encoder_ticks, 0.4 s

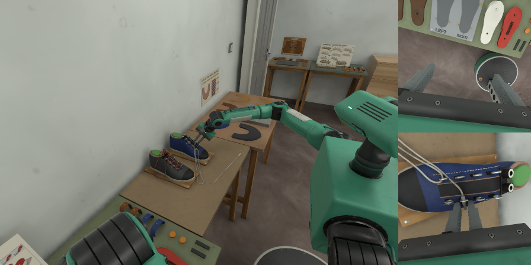R joints 86 52 -88 89 69 -60 -47, 754 -333 90, 55 8 -83, 84 -4 54, 13. L joints 165 70 -139 94 112 -112 19, 456 532 368, 0 0 -100, 0 -100 0, 110. Torso joints 535. Base. Camera 314 599 817, 35 -76 -54, -91 -41 -2
3023,2645,1048,3065,2837,1370,1516,13,3922,2849,470,3123,3328,774,2259,110,535,0,0,2048

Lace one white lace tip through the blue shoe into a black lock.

3021,2644,1048,3065,2833,1374,1519,13,3922,2849,470,3123,3327,774,2259,110,535,0,0,2048
